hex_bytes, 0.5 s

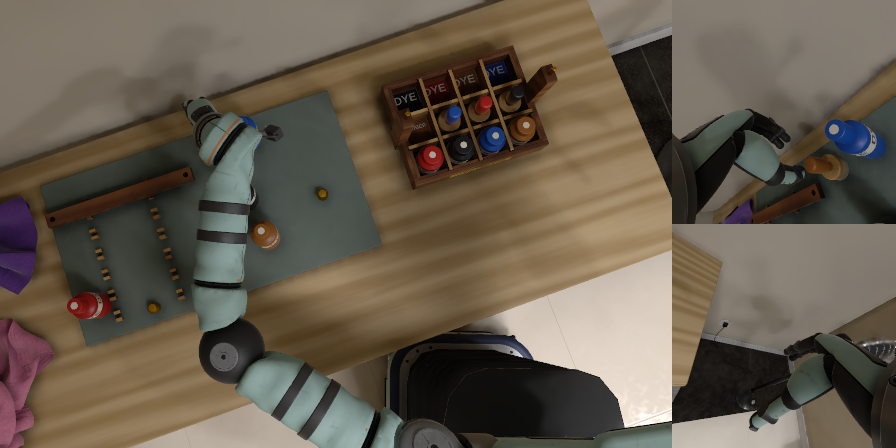R 762 925 93, 0 100 0, 31 0 95, 81, tips 13 -10 103, 18 89 104, 3 90 105. L -217 1027 286, -17 98 -11, 54 0 -84, 37, tips 13 -15 104, 17 -64 105, 3 -64 105. Base. Camera 1978, 0 99 12, 100 0 0

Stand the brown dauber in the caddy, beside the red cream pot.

8047FF7FE8008008000008008008008008008008008008007AA7E09CF8007EA7DD896800800800800800800800800800800800800
